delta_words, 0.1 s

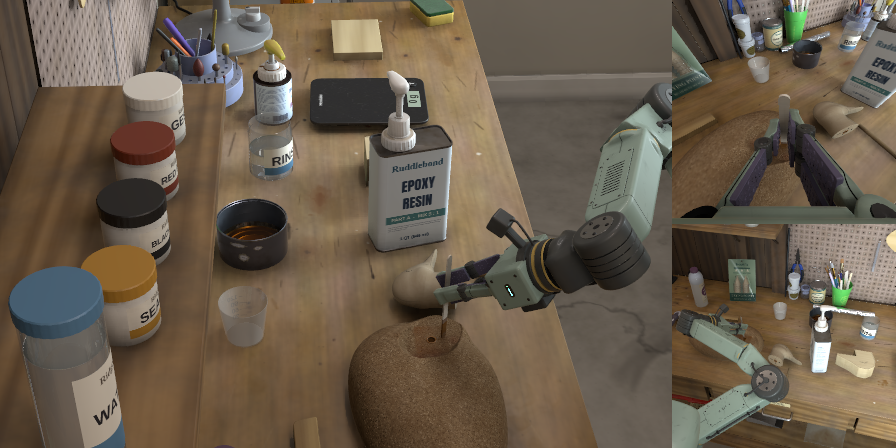R 147 931 1124, -68 59 43, 54 0 84, 8. Base. Camera 1980, 0 59 81, 100 0 0

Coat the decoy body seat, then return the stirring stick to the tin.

R left 3 away 7 close 8 B500500500
